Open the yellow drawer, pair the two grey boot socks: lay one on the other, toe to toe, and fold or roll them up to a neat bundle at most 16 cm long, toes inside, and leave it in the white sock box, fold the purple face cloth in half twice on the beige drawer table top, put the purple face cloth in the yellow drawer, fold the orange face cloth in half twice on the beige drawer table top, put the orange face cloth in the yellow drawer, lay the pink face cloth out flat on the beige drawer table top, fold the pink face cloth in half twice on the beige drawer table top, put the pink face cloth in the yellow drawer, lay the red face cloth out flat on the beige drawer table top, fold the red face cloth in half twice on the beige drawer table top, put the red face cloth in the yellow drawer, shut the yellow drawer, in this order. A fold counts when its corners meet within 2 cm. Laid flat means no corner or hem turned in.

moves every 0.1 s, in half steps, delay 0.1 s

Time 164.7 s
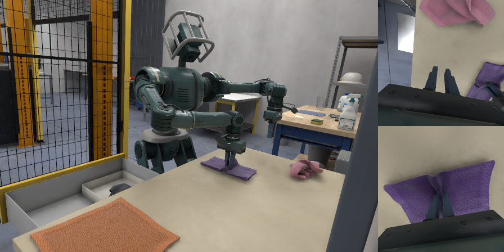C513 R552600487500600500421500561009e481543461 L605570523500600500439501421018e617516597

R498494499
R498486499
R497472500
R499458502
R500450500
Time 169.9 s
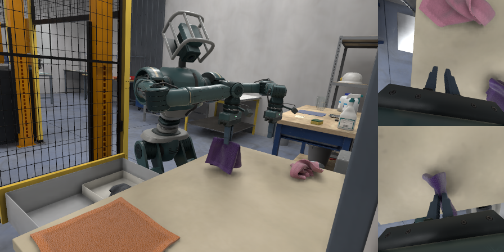C513 R545571481500600500439500421007e475526456 L605570522500600500439501421018e617516597

R483518477
R481516476
R480514474
R480512474499500502500
R480512474
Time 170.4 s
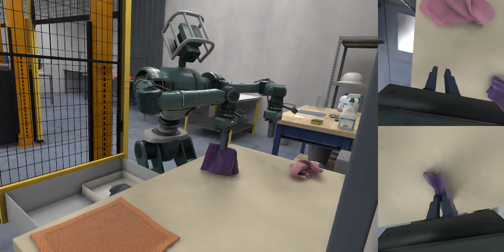C513 R541575476500600500439500420007e469528454 L605570522500600500439501421018e617516597

R481512476
R481512476
R480512474
R480512474
R481514476
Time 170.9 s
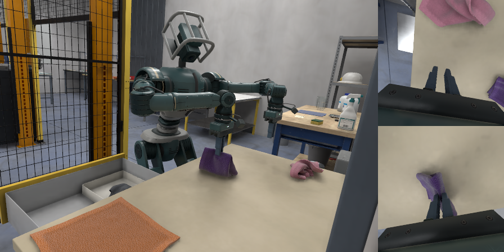C513 R536578469500600500439500421007e463529453 L605570522500600500439501421018e617516597

R483516477
R483518477
R483518477
R483518477
R483518477
